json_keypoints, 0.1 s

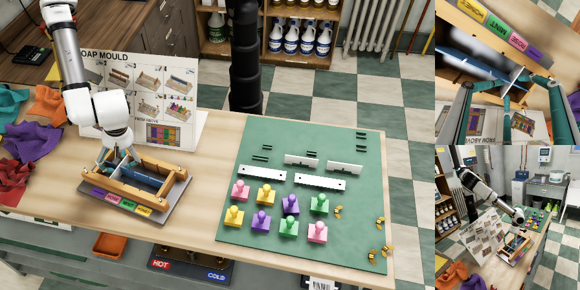R 176 -702 58, -25 -5 -97, -87 -42 25, 42, tips 0 -15 200, 29 17 200, -29 15 200. Base. Camera 899 -878 914, -51 39 -76, 66 75 -6
{"arm": {"points": [206.7, -695.6, 173.6, 203.3, -688.9, 50.0, 149.4, -714.7, 65.5], "thumb": [0.0, -14.9, 199.6], "index": [29.3, 17.1, 199.9], "middle": [-29.2, 15.4, 200.1]}, "base": [0.0, 0.0, 0.000]}

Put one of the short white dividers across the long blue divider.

{"arm": {"points": [206.4, -694.1, 199.9, 204.3, -686.6, 75.8, 147.4, -713.4, 92.2], "thumb": [0.0, -15.8, 199.9], "index": [29.1, 17.0, 199.8], "middle": [-33.4, 16.9, 201.5]}, "base": [0.2, -0.1, 0.000]}
